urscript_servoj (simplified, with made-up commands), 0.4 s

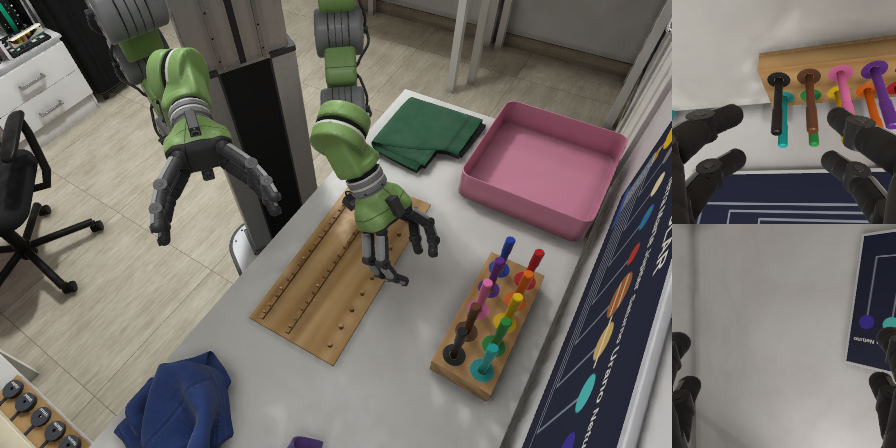R joints -9 -32 58 121 140 85 68, 535 -193 1185, 97 -11 -21, 9 99 -10, 126, tips 18 -74 147, 18 74 147, -18 74 147, -18 -74 147. L joints -25 10 34 86 111 126 79, 610 63 978, 56 18 -81, -32 95 -1, 58, tips 18 38 146, 18 -37 147, -18 -37 146, -18 37 147. Torso joints 688. Base. Camera 942 -183 1634, -57 21 -80, 43 90 -7
right: servoj([-0.1511, -0.5516, 1.0194, 2.1205, 2.4467, 1.4755, 1.1823])
right: rq_move(0)
right: set_thumb([0.018, -0.074, 0.147])
right: set_index([0.018, 0.074, 0.147])
right: set_middle([-0.018, 0.074, 0.147])
right: set_ring([-0.018, -0.074, 0.147])
left: servoj([-0.4372, 0.1704, 0.5934, 1.5085, 1.9406, 2.1975, 1.3731])
left: rq_move(137)
left: set_thumb([0.018, 0.038, 0.146])
left: set_index([0.018, -0.037, 0.147])
left: set_middle([-0.018, -0.037, 0.146])
left: set_ring([-0.018, 0.037, 0.147])
set_torso([0.688])
set_base([0.000, 0.000, 0.0000])

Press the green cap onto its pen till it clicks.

right: servoj([-0.1509, -0.5493, 1.0186, 2.1172, 2.4472, 1.4746, 1.1829])
left: servoj([-0.5772, 0.0428, 0.6802, 1.5958, 1.8092, 2.3293, 1.3129])
left: rq_move(134)
left: set_index([0.018, -0.038, 0.147])
left: set_middle([-0.018, -0.038, 0.146])
left: set_ring([-0.018, 0.039, 0.146])
set_base([0.000, 0.000, -0.0001])
